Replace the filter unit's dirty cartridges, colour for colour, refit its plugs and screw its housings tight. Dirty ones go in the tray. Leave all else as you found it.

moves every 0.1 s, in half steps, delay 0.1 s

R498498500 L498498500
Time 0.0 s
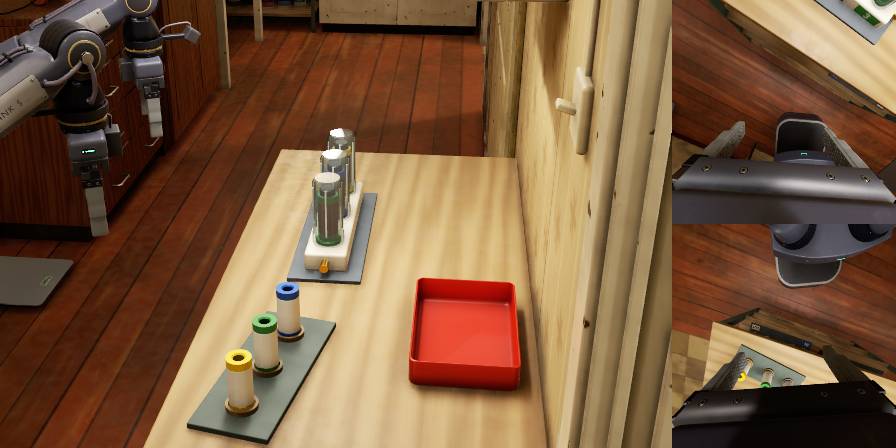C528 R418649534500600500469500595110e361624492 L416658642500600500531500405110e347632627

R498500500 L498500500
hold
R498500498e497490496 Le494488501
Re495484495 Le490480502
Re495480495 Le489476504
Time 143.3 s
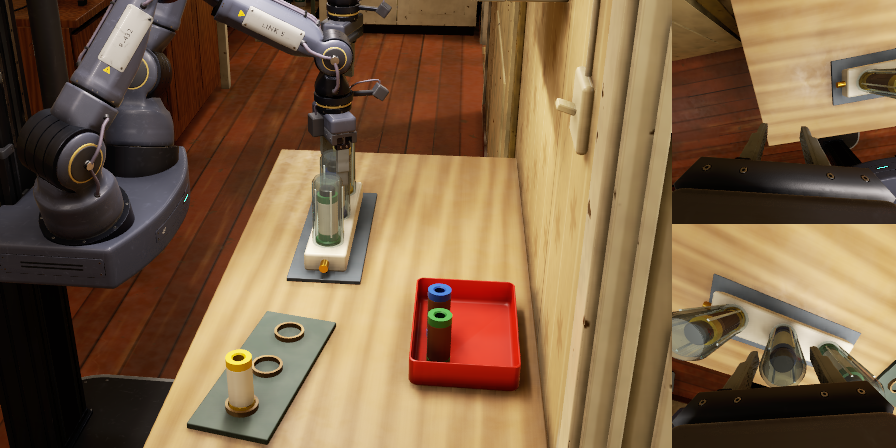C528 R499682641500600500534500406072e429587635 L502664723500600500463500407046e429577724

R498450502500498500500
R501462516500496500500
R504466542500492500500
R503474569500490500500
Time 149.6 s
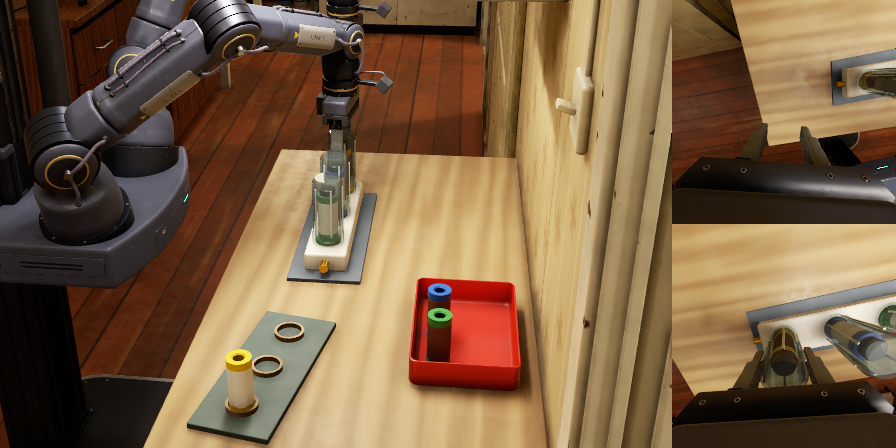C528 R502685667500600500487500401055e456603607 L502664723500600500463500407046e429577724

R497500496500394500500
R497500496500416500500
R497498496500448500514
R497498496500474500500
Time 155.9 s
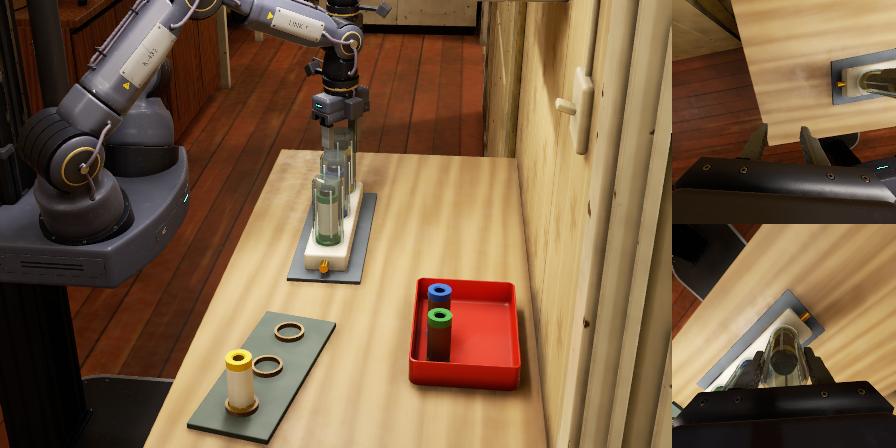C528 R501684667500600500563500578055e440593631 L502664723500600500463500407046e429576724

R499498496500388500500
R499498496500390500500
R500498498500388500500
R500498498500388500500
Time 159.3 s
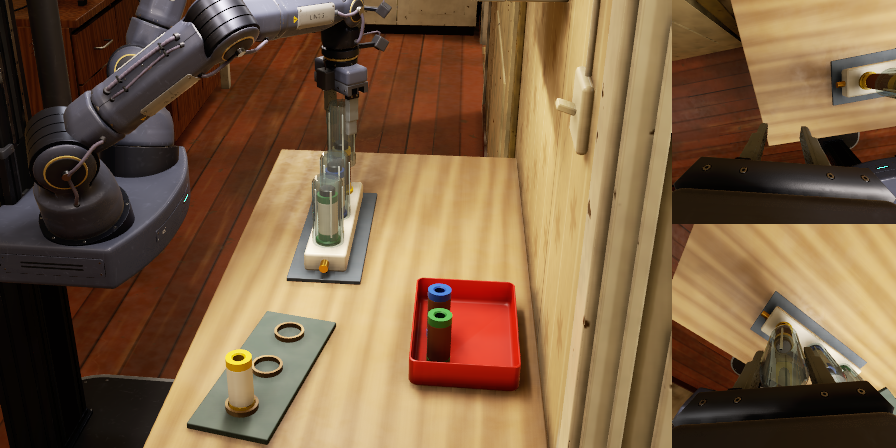C528 R501668667500600500558500418055e455601604 L502664723500600500463500407046e429577724

R487450494500504500500 L497498496
R464470484500506500500 L497500486
R442486472500510500500 L498502470
R421504460500512500500 L497506442
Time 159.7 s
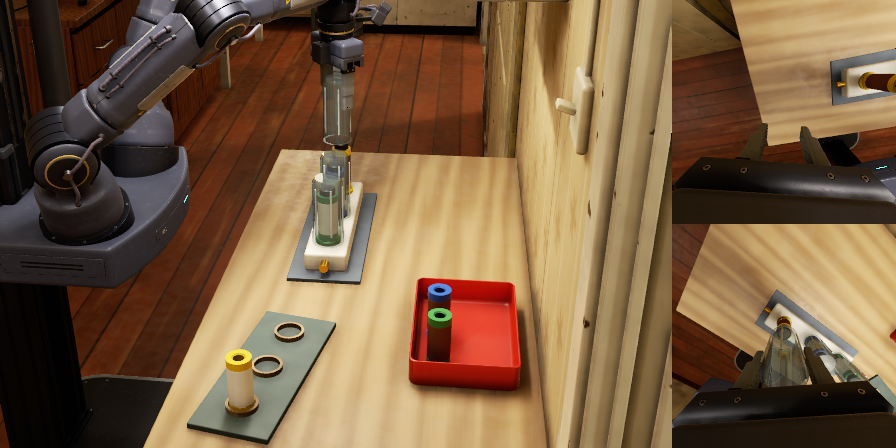C528 R498657666500600500556500417055e452596603 L502665723500600500463500407046e429576723

R412518452500512500500 L497510417
R411528439500512500500 L498512401
R422530429500514502500 L496512393
R437530416500514502500 L497512389
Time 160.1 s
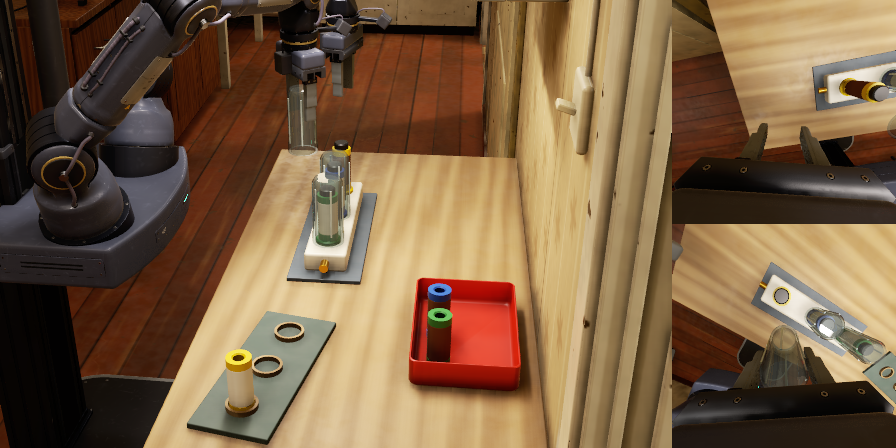C528 R481661656501600500548500412055e442587590 L502667707500600500463500407046e432576720

R450532408500512502500 L497514387
R464540407500512500500 L497514389
R474552413498514500500 L496514395
R482572434498514500500 L497512411
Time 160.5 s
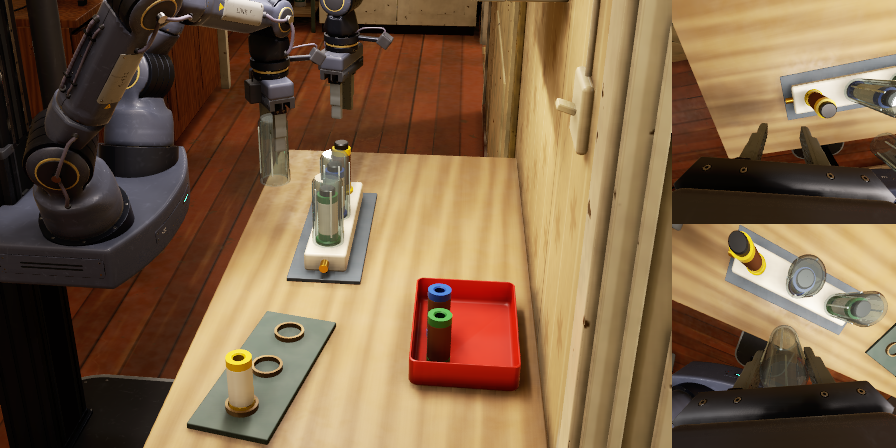C528 R470668638500600501539500408055e431582576 L502670683500600500463500407046e437577712

R487586454500514500500 L497508429
R491580475500510500500 L498504458
R494564489500508500500 L498502478
R498540498
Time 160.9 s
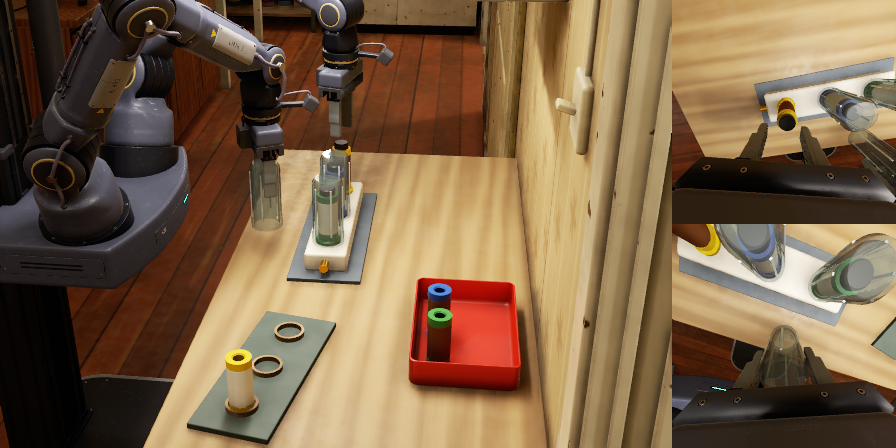C528 R468685627500600500530500405055e431584572 L501672668500600500463500407046e442578705

R498518500 L498498498
R498506500 L498498500
hold
hold
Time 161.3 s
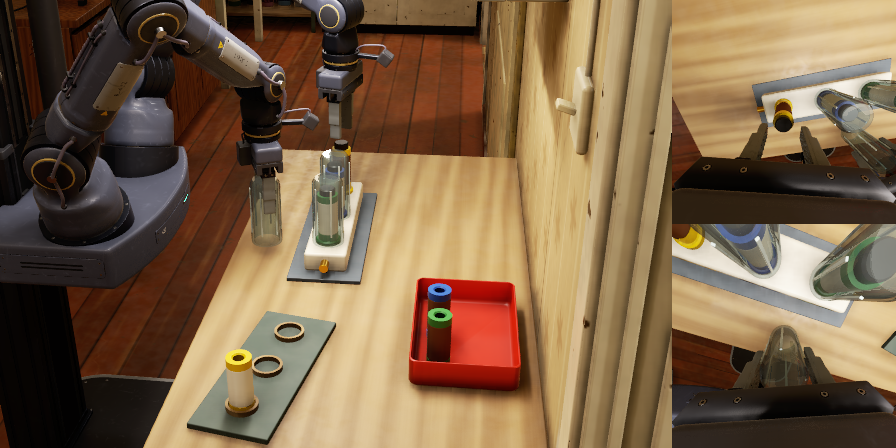C528 R467691627500600500529500404055e435586573 L501672667500600500463500407046e442579705

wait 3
R498498502 L498500502
hold
hold
R500498500
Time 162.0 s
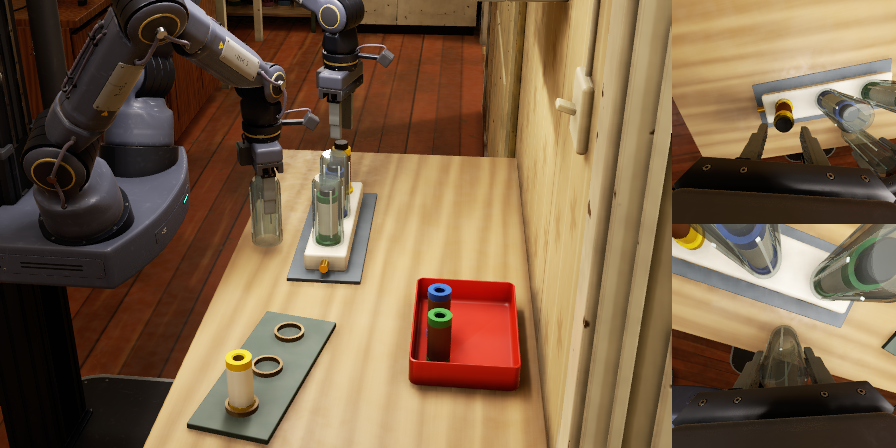C528 R467691627500600500528500404055e435586573 L502672667500600500463500407046e442579705

hold
R498500500 L498500500
R496506501 L498508500
R498514500 L496518501
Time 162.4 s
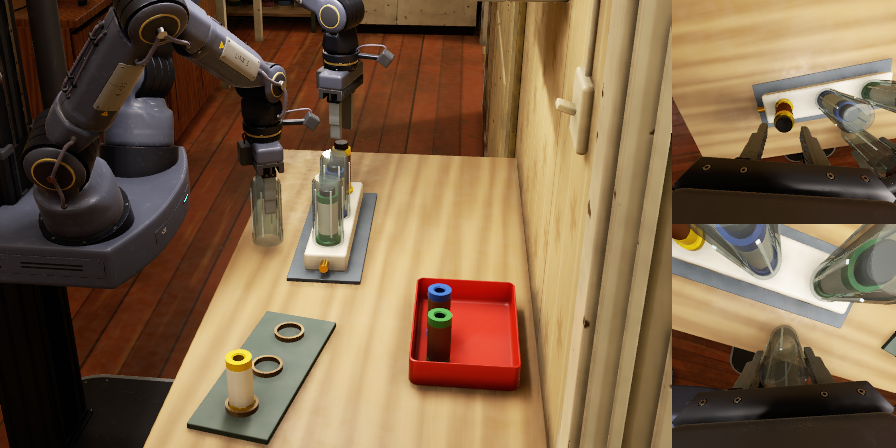C528 R468691627500600500528500404055e435586573 L502673667500600500463500407046e442579705

R498520500 L496526501
R498522500 L498528500
R498516500 L498522500
R498508500 L498512500
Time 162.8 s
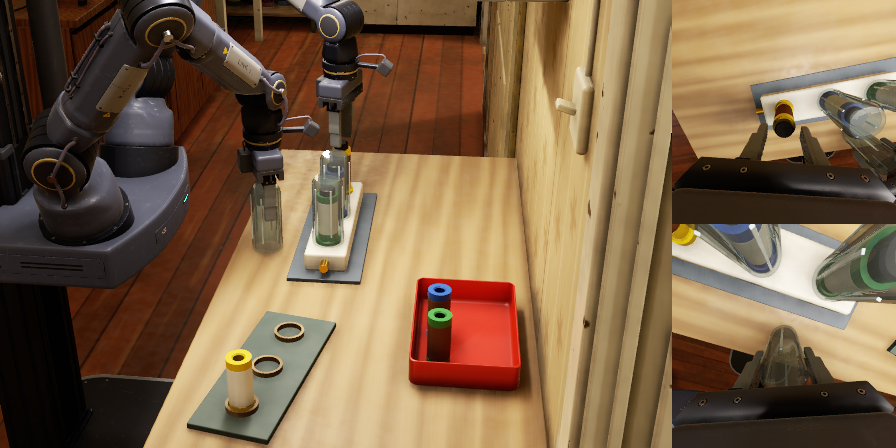C528 R468695627500600500529500404055e437588574 L501678667500600500463500407046e444580704

R498504500
hold
hold
R500500500500500500519 L500498500500500500460
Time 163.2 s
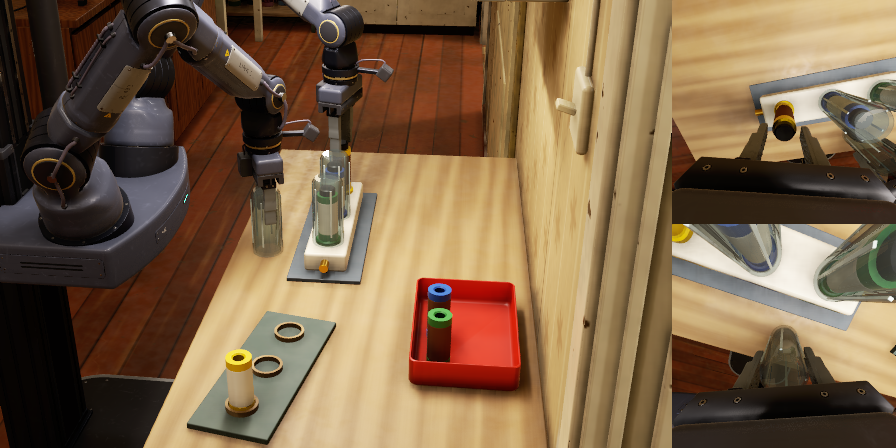C528 R467697627500600500528500404055e438588574 L501679667500600500463500407046e445580704

L500498500500500500460
L498500498500500500460
L498500498500500500460
L498498500500502500471
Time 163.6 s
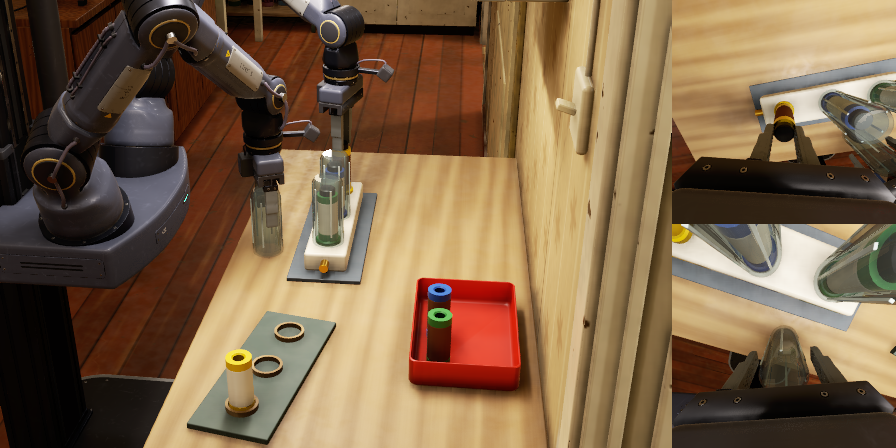C528 R468697627500600500529500404074e438588574 L501679667500600500463500407026e445580703

hold
L498496500
L498490500
L498480500
L498468500
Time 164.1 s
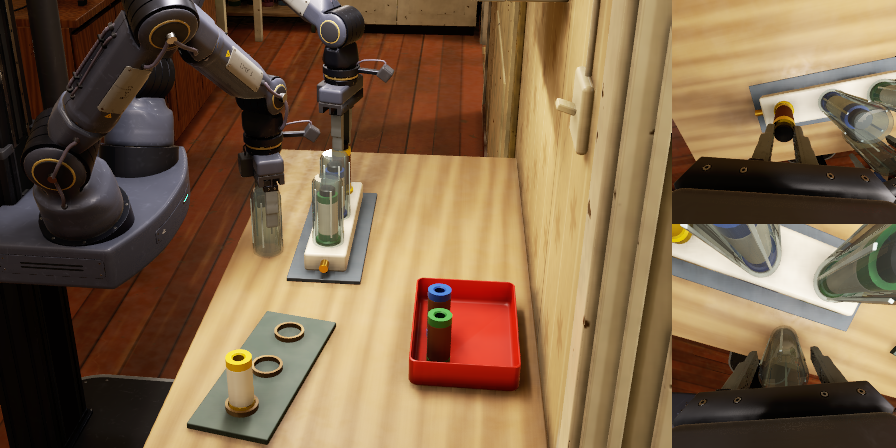C528 R468697627500600500528500404074e438588574 L501679667499600500462500407026e445580704

L498464500
L498476500
L498488500
L498494500
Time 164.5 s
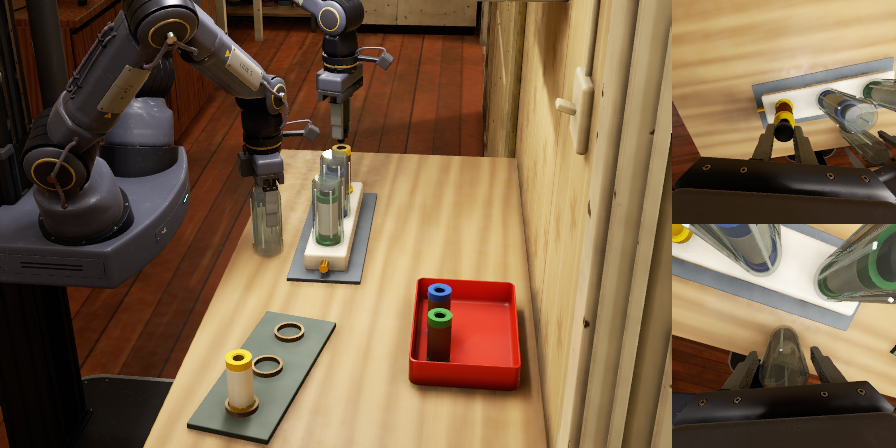C528 R468697627500600500529500404074e438588574 L501673667500600500462500407026e442579705

hold
hold
hold
R498488500 L498498513
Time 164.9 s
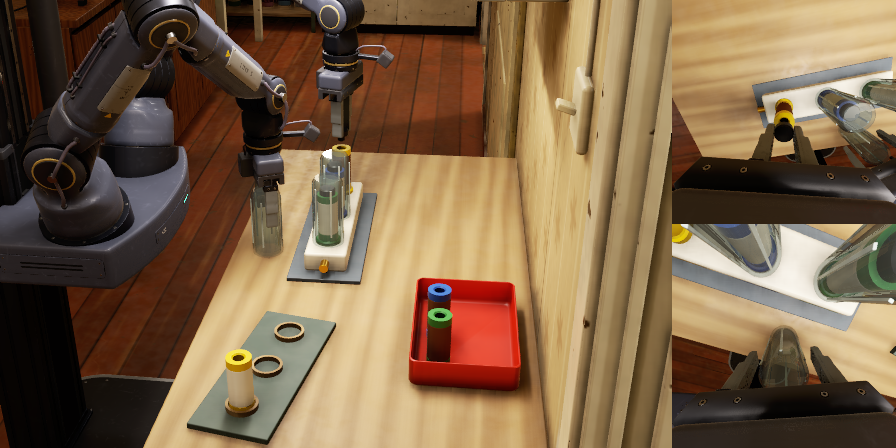C528 R468697627500600500528500404074e438588574 L501673667500600500462500407026e442579705

R498474500 L497496529
R498452500 L498490555
R498440500 L499486580
R498444500500502500500 L500484596
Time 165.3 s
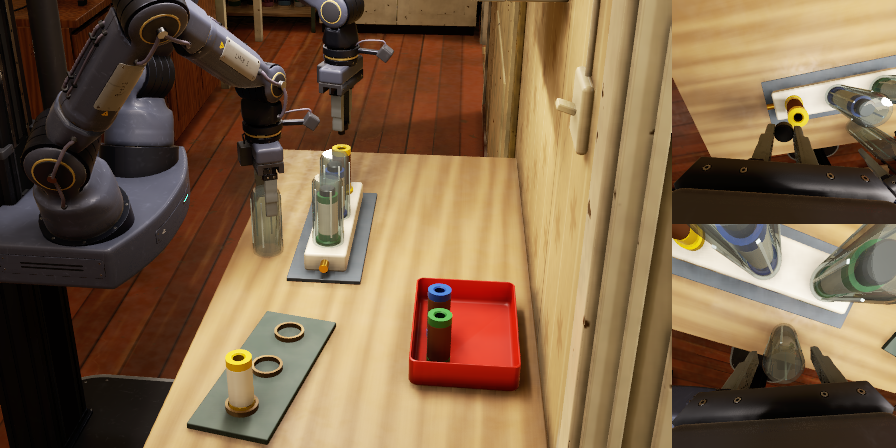C528 R468690627500600500528500404074e435586573 L502672676500600500462500407026e440578708

R501452504500502498500 L500482606
R511452516501504496500 L500482610
R524448532503508493482 L498482610
R542450551503510493500 L500482608
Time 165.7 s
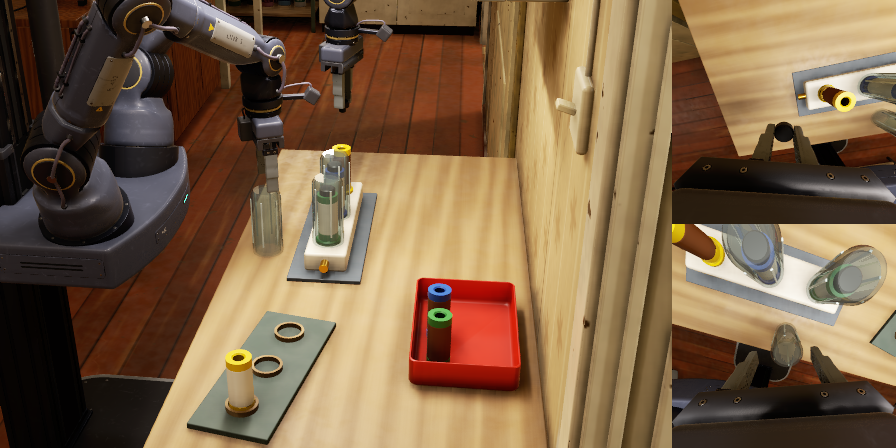C528 R470679629503600501526500403074e429583572 L502668698500600499462499407026e434577717

R555458567502510491500 L500484606
R563468576500510492500 L501486591
R566476579500510490500 L499488569
R566482579502510489500 L498492543
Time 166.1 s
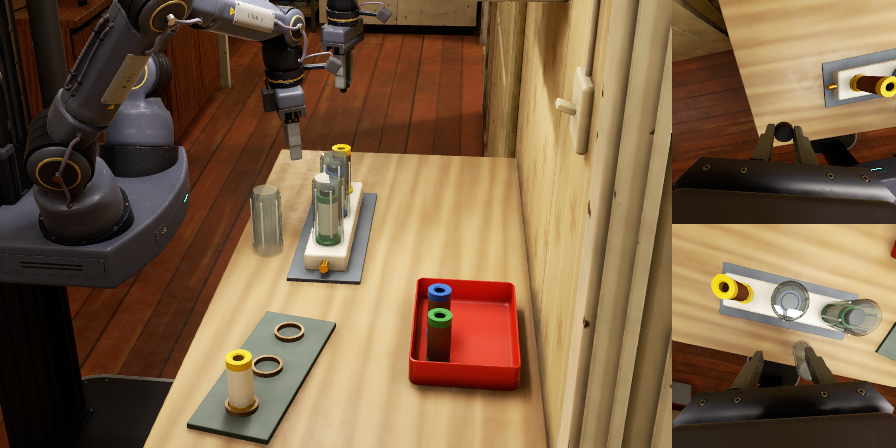C528 R482671644508600501519500402056e435584580 L503665719500600499462499408026e430577723

R563486578502510489500 L498494521
R563494576502510489500
R563504574502510489500 L498498500
R547518556502510489500
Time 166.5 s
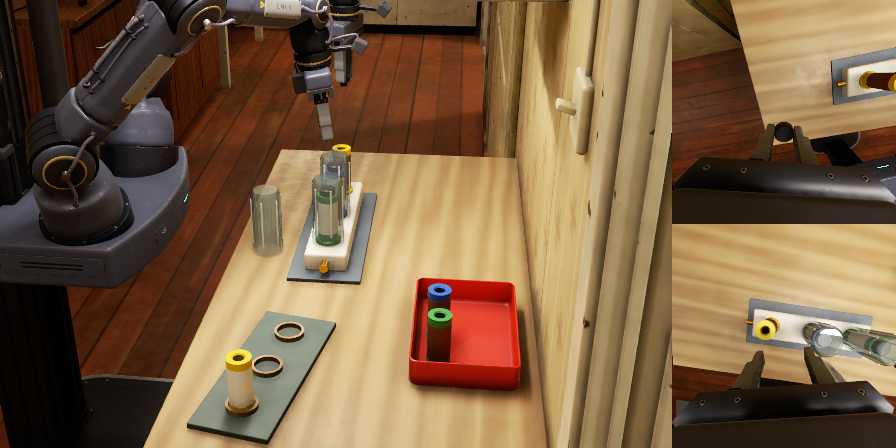C528 R496669660515599501511500401056e445589594 L503664724500600500462500407026e430577724

R531528537500508492500
R515524515501506494500
R505514505
R498504498
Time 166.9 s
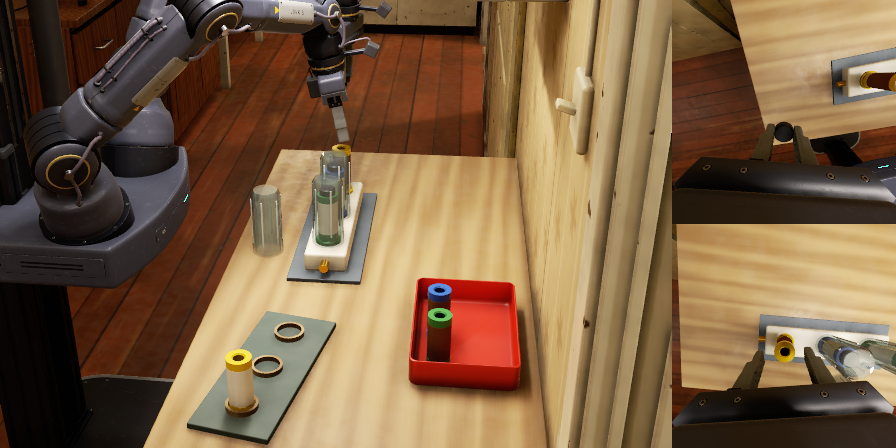C528 R503673668520598501506500400056e450594604 L503665724500600500462500407026e430577724

hold
hold
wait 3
R497498496 L497498496
hold
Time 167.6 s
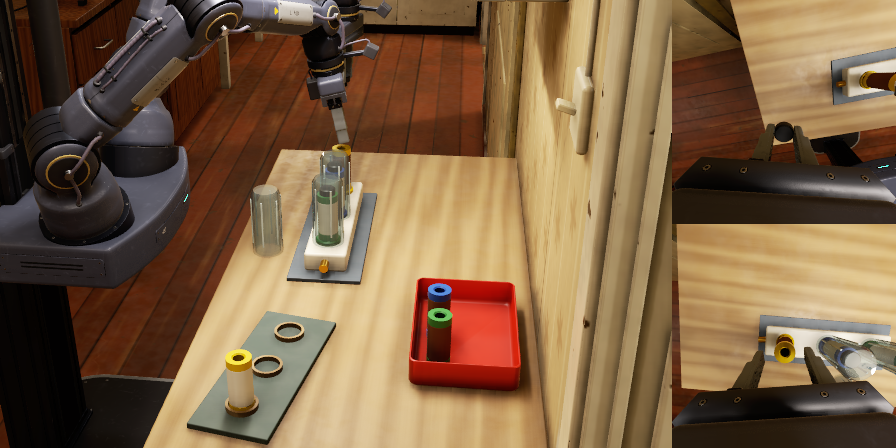C528 R502674668520598501506500400056e450594604 L503665724500600500462500407026e430577724

L497496496
hold
hold
R498508498
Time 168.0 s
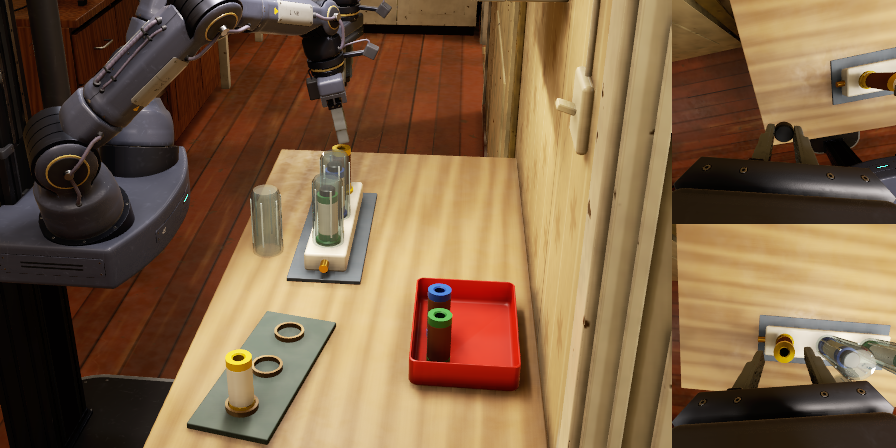C528 R502674667520598501506500400056e450594604 L502664723500600500462500407026e429577724

R498518498
R497534496
R499546496
R500546498
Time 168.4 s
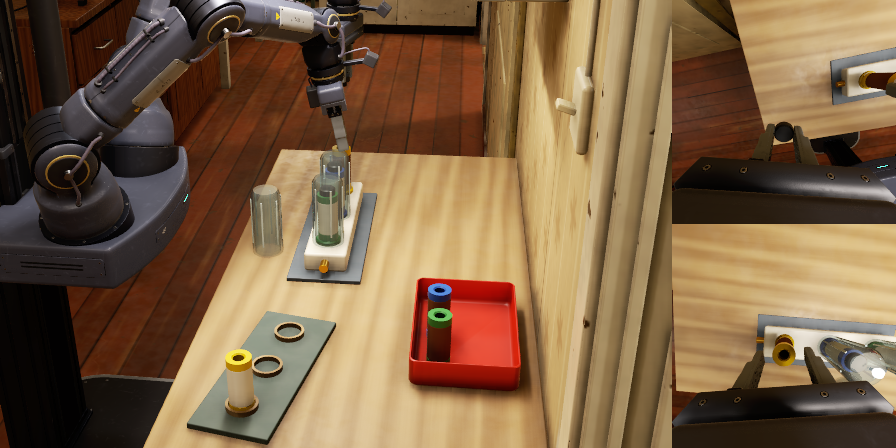C528 R502679667520598501506500400056e451595604 L502664723500600500462500407026e429577724

R498536498
R496524499
R498512498500500500460
R498504498500500500460
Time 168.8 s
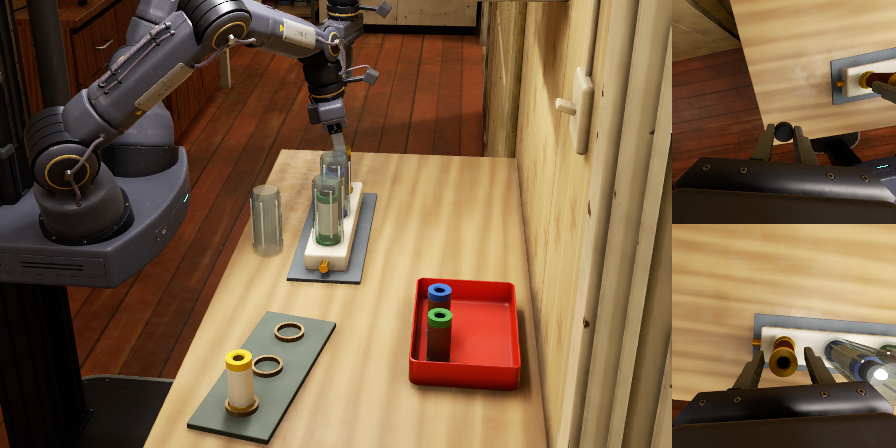C528 R502687667520598501506500400056e453598605 L502664723500600500462500407026e429577724

R498498498500500500460
R498498498500500500460
R498498498502500500464
hold
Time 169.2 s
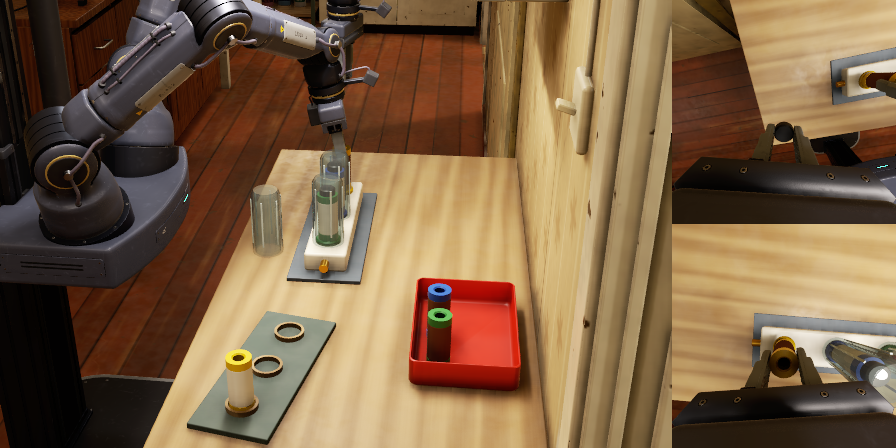C528 R502687667520598501506500400035e453598605 L502664723500600500462500407026e429577724

R500496498500502500500
R500492498500514500500
R499486496500530498500
R497484496500546498500
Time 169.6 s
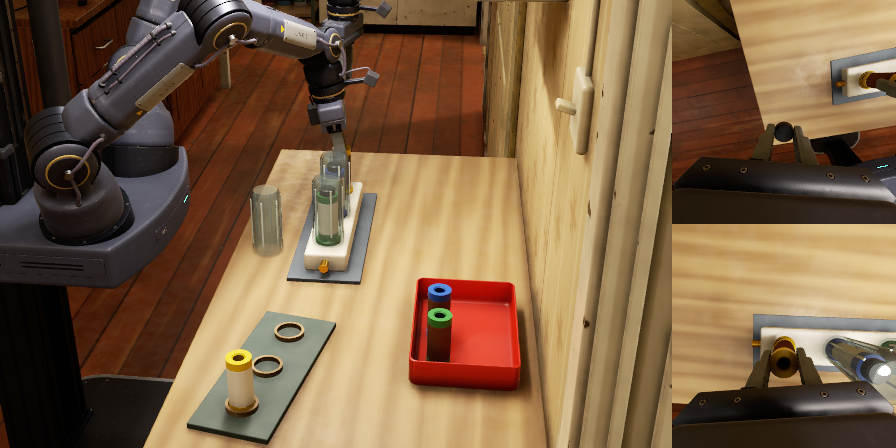C528 R502687667519598500499500400035e453598606 L503664723500600500462500407026e429577724

R497482496500562498500
R497482496500568498500
R497482496500568498500
R497482496500568498500
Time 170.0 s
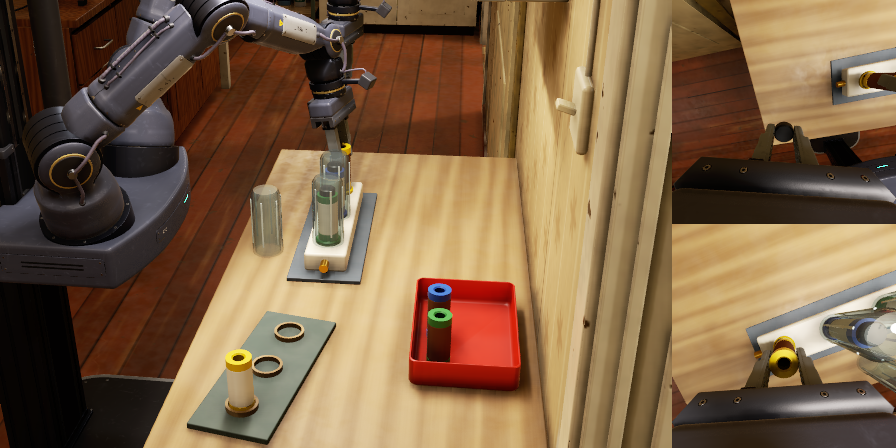C528 R502686667518598492457500410035e451597611 L503664723500600500462500407026e429577724

R497482496498568498500
R497482496498568498500
R497484496500568498500
R497484496500568498500
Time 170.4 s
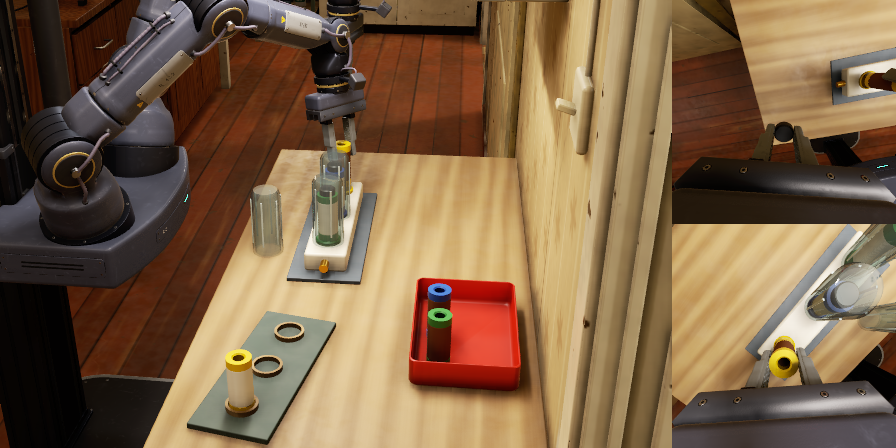C528 R502685667511598484419499442035e450598618 L503664723500600500462500407026e429577724

R497484496500568498500
R497484496498568498500
R495484497498568498500
R495486497500568498500
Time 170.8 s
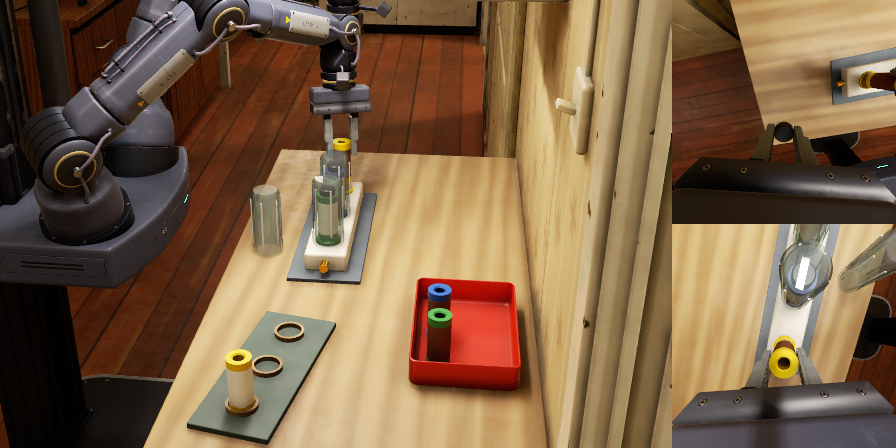C528 R502683666502598480401499488035e450600623 L503664723500600500462500407026e429577724

R494490499500564500500
R496494499498552502500
R496490499500538500500
R497488496500520500500
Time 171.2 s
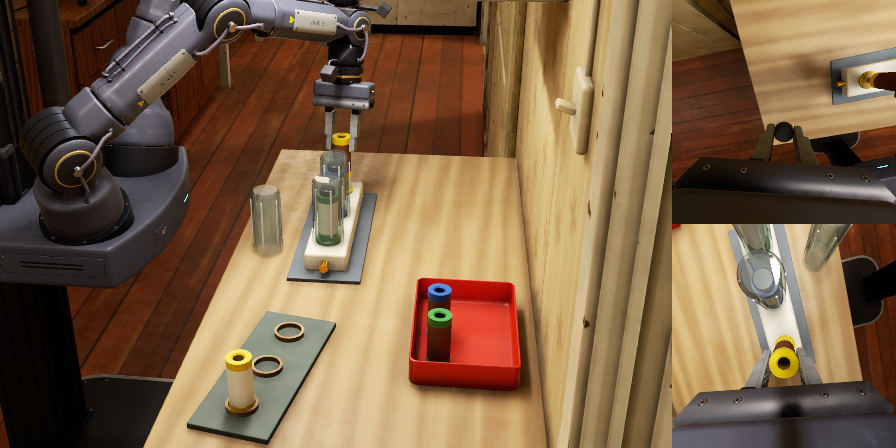C528 R501681666494598481405500531035e450602626 L503664723500600500462500407026e429577724

R497488496500508500500
R498494498
hold
hold
hold
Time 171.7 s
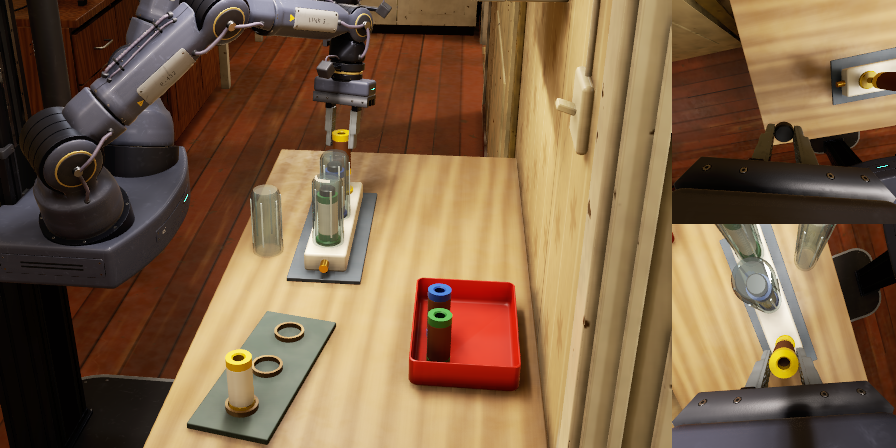C528 R501679666493598481407500537035e450601626 L502664723500600500462500407026e429577724

R506500489500496500500
R516500475500494500500
R532502451500490500500
R547502434502486500500
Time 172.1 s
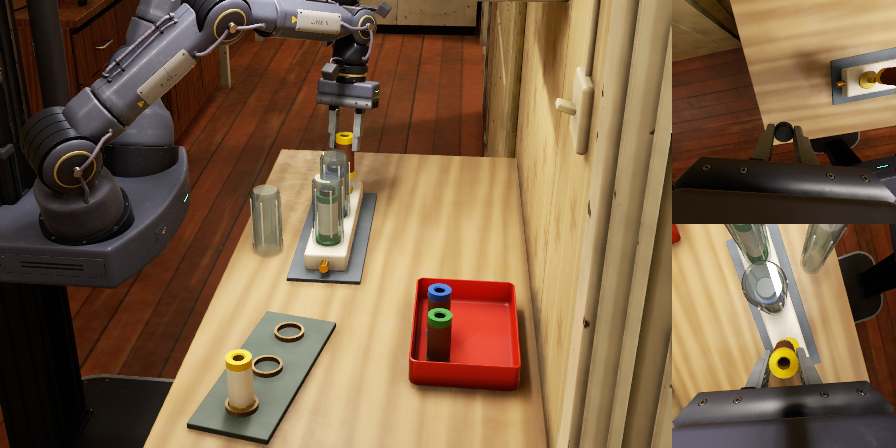C528 R504679663493598481406500534035e451602624 L502664723500600500462500407026e429577724

R557502416502482500500
R562502409500480498500
R558504408500480498500
R557504404500478500500
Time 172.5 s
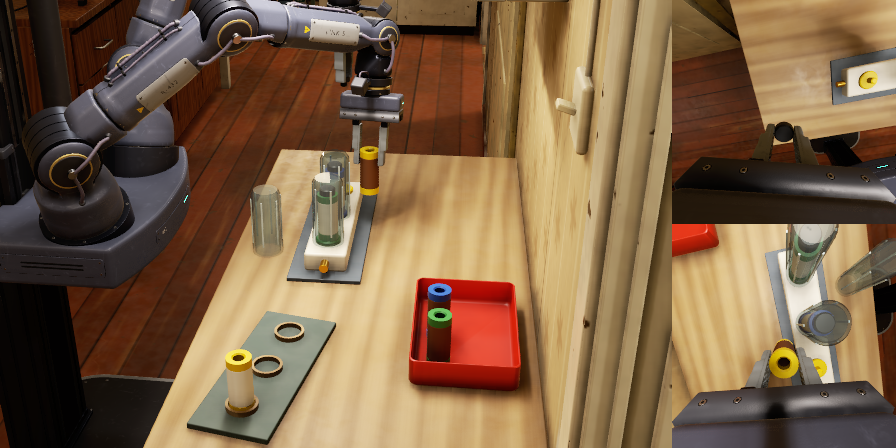C528 R516680645496598480402500521035e455603616 L503664723500600500462500407026e429577724

R554504398500478500500
R550504397500480498500
R544504398500480498500
R542504397500478500500 L498498498
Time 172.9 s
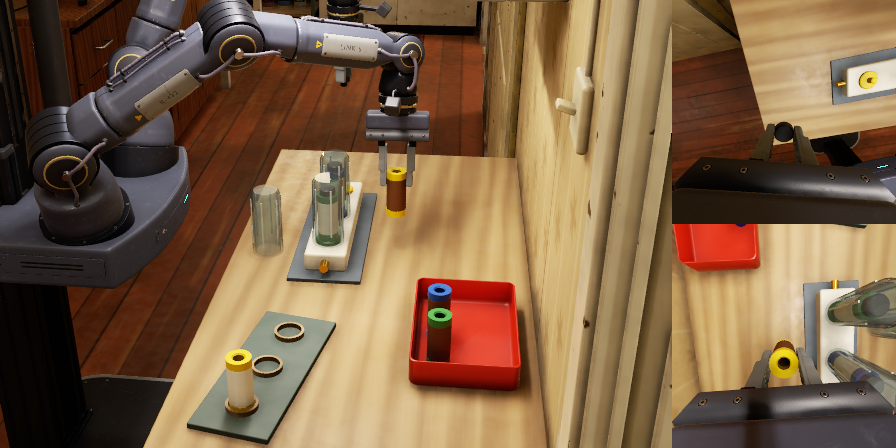C528 R528682624499598480400500505035e458606606 L503664723500600500462500407026e429577724

R537504395500478500500
R535504392500478498500
R531504392500480498500
R526504391500480500500
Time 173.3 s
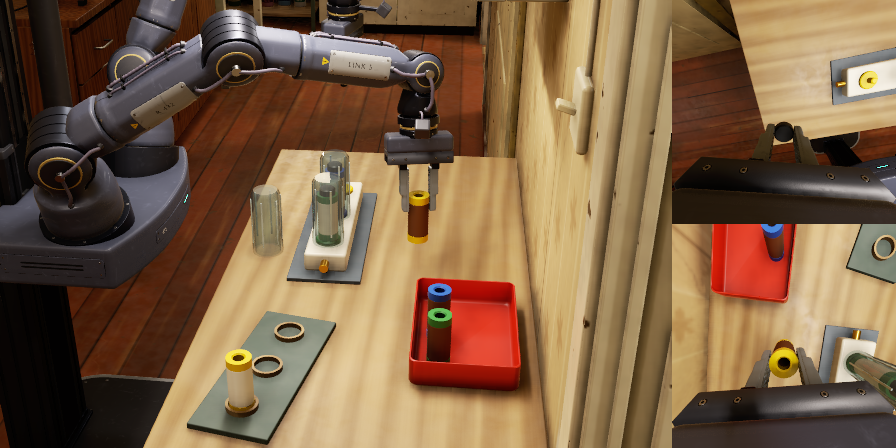C528 R536683602502598480401500489035e460608594 L503664723500600500462500407026e429577724

R522504392500480500500
R519504395500480500500
R515504408500482498500
R511502429500486498500
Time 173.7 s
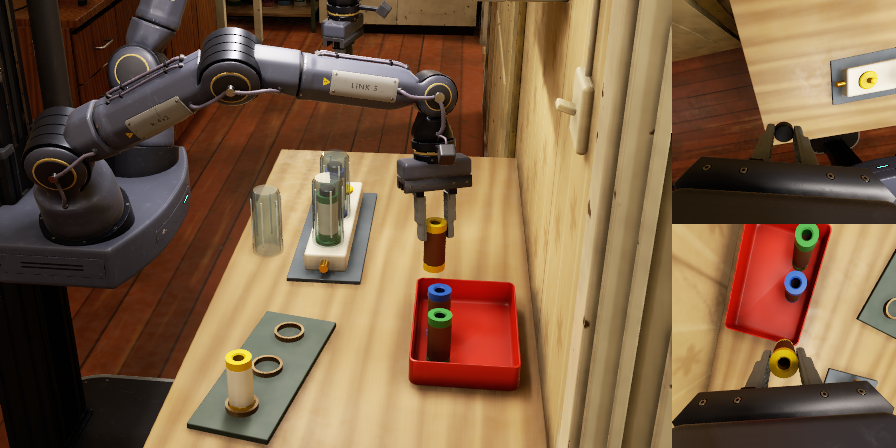C528 R541684579505598481403500475035e461612584 L503664723500600500462500407026e429577724

R506500456
R502498477500496500500
hold
R498498498
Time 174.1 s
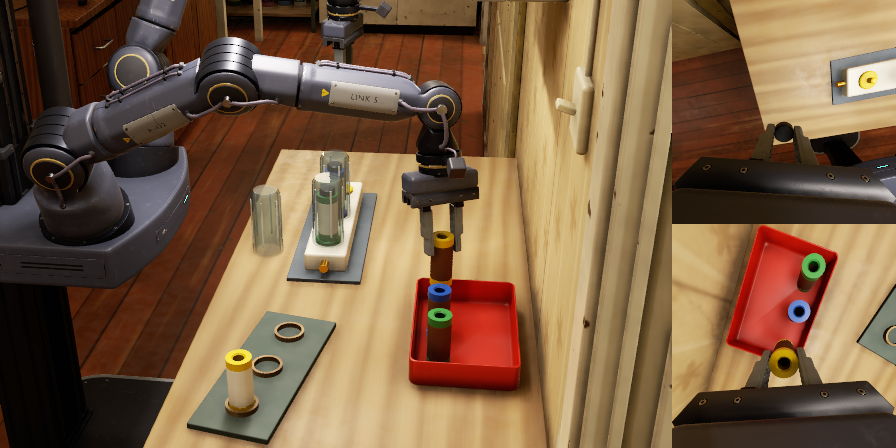C528 R542685571506598481405500469035e461614579 L503664723500600500462500407026e429577724

hold
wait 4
R498498502
hold
hold
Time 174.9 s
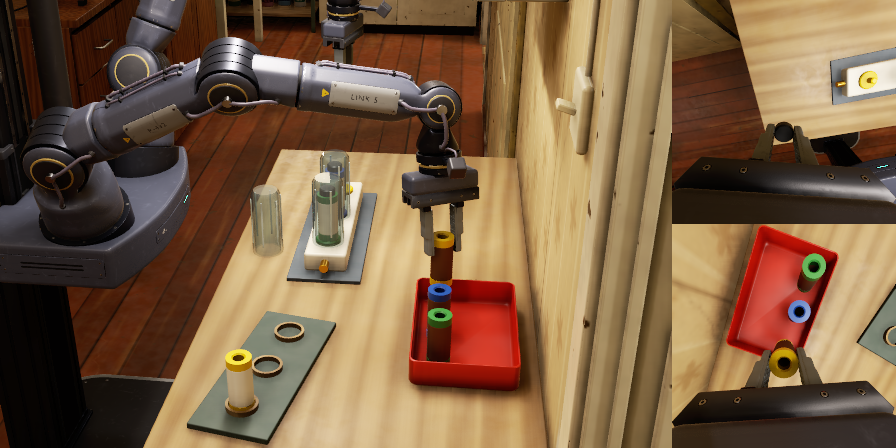C528 R542685571506598481405500469035e461614579 L503664723500600500462500407026e429577724

hold
R496508499
R496522499
R498538498
R498550500
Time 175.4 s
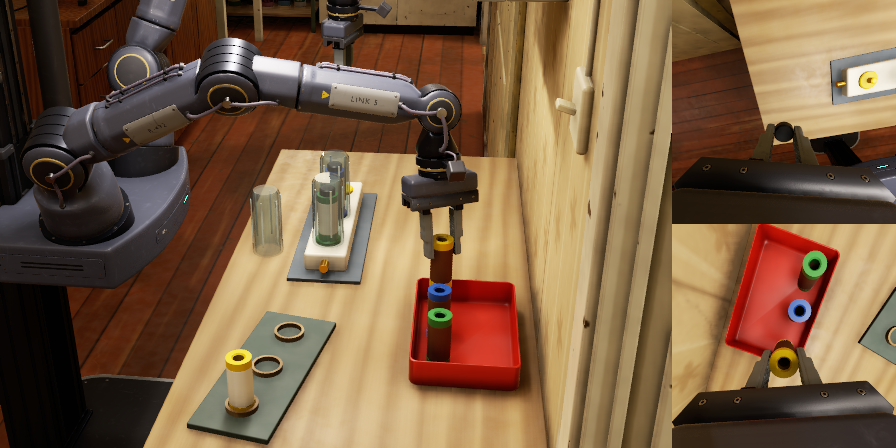C528 R542687571506598481405500470035e461615578 L502664723500600500462500407026e429577724

R498548500
R498536498
R496524499
R496514501500500500519
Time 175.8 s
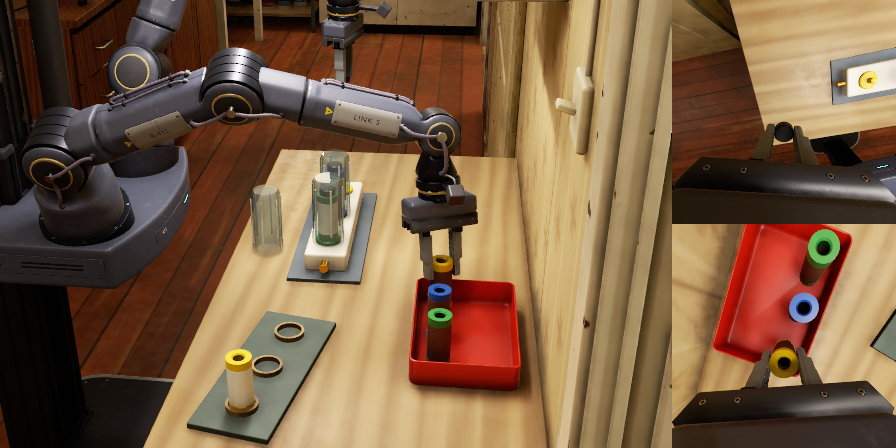C528 R542697571506598481405500469035e463619578 L503664723500600500462500407026e429577724

R498504500
hold
hold
hold
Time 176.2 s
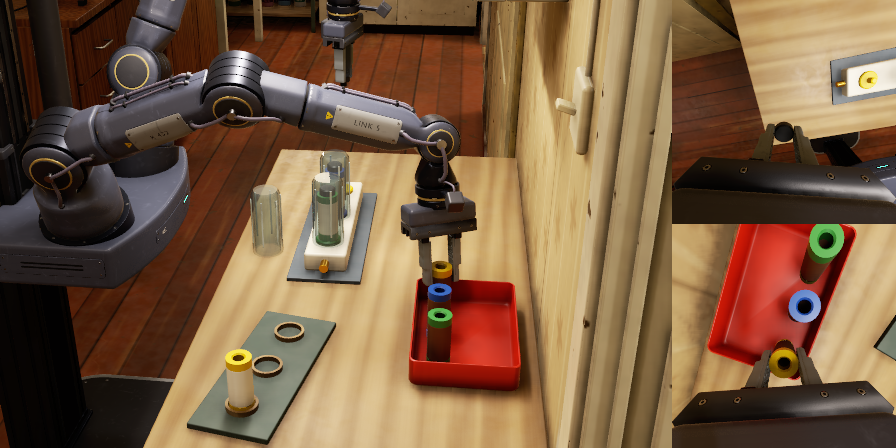C528 R542699571506598481405500469035e463619578 L502664723500600500462500407026e429577724

hold
R498496498
R498484498
R498472500
